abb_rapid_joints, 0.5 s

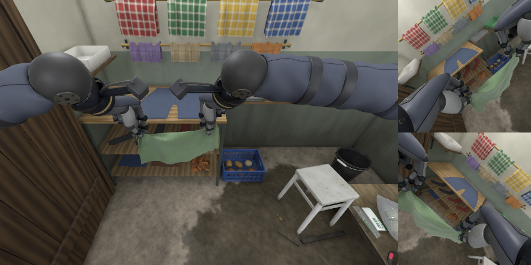R joints 107 30 -88 113 71 -78 72, 516 -22 421, 3 4 -100, 97 25 4, 0, tips 13 37 125, 24 49 125, 7 51 126, -10 43 56, -22 42 51. L joints 98 54 -76 124 73 -85 66, 489 159 423, 0 -7 -100, -99 10 -1, 0, tips 21 -46 122, 28 -58 126, 5 -47 121, -10 -43 56, -22 -42 51. Torso joints 800. Base. Head 0 40. Camera 139 0 721, 77 0 -64, 0 -100 0
T_ROB_R: MoveAbsJ [107.0,30.4,-88.4,112.6,71.0,-78.0,71.9], vmax, fine, tool0;
T_ROB_R: g_MoveTo 0.0;
T_ROB_R: Set_thumb [13.5,36.6,125.0];
T_ROB_R: Set_index [24.1,49.1,125.3];
T_ROB_R: Set_middle [7.0,50.6,125.7];
T_ROB_R: Set_ring [-9.9,42.5,55.8];
T_ROB_R: Set_little [-21.7,41.8,50.6];
T_ROB_L: MoveAbsJ [98.4,53.7,-76.0,124.5,73.0,-85.2,66.2], vmax, fine, tool0;
T_ROB_L: g_MoveTo 0.0;
T_ROB_L: Set_thumb [21.3,-46.1,122.5];
T_ROB_L: Set_index [27.5,-57.8,126.3];
T_ROB_L: Set_middle [5.3,-46.5,121.5];
T_ROB_L: Set_ring [-9.9,-43.0,55.8];
T_ROB_L: Set_little [-21.8,-41.7,50.9];
Set_torso [799.9];
Set_base [0.0,0.0,0.0];
Set_head [0.0,39.9];

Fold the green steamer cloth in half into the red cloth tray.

T_ROB_R: MoveAbsJ [106.9,30.3,-88.5,112.4,70.9,-78.0,71.8], vmax, fine, tool0;
T_ROB_R: Set_thumb [20.0,73.5,106.2];
T_ROB_R: Set_index [17.3,31.4,116.6];
T_ROB_R: Set_middle [4.0,33.4,115.1];
T_ROB_R: Set_ring [-10.1,42.1,56.2];
T_ROB_R: Set_little [-21.3,41.5,50.8];
T_ROB_L: MoveAbsJ [98.3,53.8,-76.0,124.4,73.0,-85.1,66.0], vmax, fine, tool0;
T_ROB_L: Set_thumb [19.7,-72.8,107.4];
T_ROB_L: Set_index [20.1,-37.9,118.0];
T_ROB_L: Set_middle [4.6,-40.4,117.1];
T_ROB_L: Set_ring [-10.0,-43.3,55.6];
T_ROB_L: Set_little [-21.4,-41.7,50.8];
Set_base [18.0,0.0,0.7];
Set_head [0.1,39.9];
